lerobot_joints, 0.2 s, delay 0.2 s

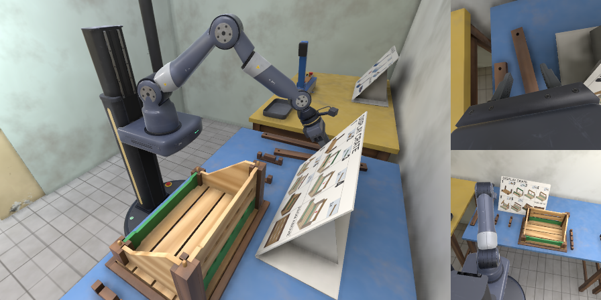R joints -16 61 64 -16 19 -158, 734 171 827, 60 8 -80, 13 -99 0, 60. Torso joints 460. Base. Camera 733 -621 1293, -41 72 -56, 88 48 -3
{"j1.pos": -15.9, "j2.pos": 60.5, "j3.pos": 64.2, "j4.pos": -15.9, "j5.pos": 18.9, "j6.pos": -158.3, "grip.pos": 55, "t1.pos": 460.2, "forward.pos": 0.0, "left.pos": 0.0, "turn_left.pos": 0.0}

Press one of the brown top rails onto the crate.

{"j1.pos": -16.0, "j2.pos": 65.2, "j3.pos": 63.3, "j4.pos": -18.9, "j5.pos": 15.2, "j6.pos": -155.4, "grip.pos": 49, "t1.pos": 460.3, "forward.pos": -0.1, "left.pos": 0.1, "turn_left.pos": 0.0}
